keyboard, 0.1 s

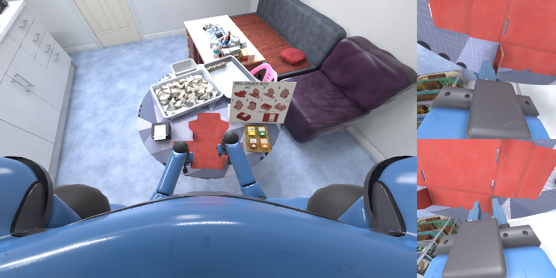R 90 807 325, -7 100 6, 96 5 28, 29. L -134 844 279, 0 100 0, 100 0 -2, 0. Base. Head 0 62. Camera 897, 0 88 47, 100 0 0

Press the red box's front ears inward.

R> a7 f1 w6 i1 q4 j1 z40 L> a1 f1 s5
